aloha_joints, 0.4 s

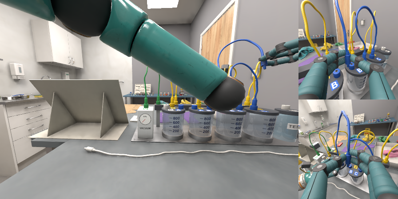R joints 92 89 -82 95 -21 17 -141, 629 -271 326, 74 62 -27, 61 -78 -13, 6, tips 0 -12 144, 12 11 146, -12 12 146. L joints 109 15 -108 76 1 -58 -148, 659 -162 210, 93 -37 -5, -37 -93 -7, 7, tips 0 12 144, 12 -12 146, -12 -13 146. Torso joints 478. Base. Camera 198 22 241, 96 24 -14, 24 -97 0
[1.900, 0.259, -1.891, 1.319, 0.009, -1.012, -2.581, 0.06, 0.000, 0.012, 0.144, 0.012, -0.012, 0.146, -0.012, -0.013, 0.146, 1.602, 1.554, -1.428, 1.665, -0.372, 0.297, -2.454, 0.05, 0.000, -0.012, 0.144, 0.012, 0.011, 0.146, -0.012, 0.012, 0.146, 0.478, 0.000, 0.000, 0.000]

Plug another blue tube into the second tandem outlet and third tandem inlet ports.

[1.893, 0.301, -1.904, 1.291, 0.008, -0.979, -2.582, 0.00, 0.000, -0.014, 0.129, 0.012, 0.009, 0.136, -0.012, 0.008, 0.136, 1.644, 1.487, -1.582, 1.852, -0.480, -0.256, -2.487, 0.00, 0.000, 0.013, 0.130, 0.012, -0.009, 0.137, -0.012, -0.011, 0.136, 0.478, 0.000, 0.000, 0.000]
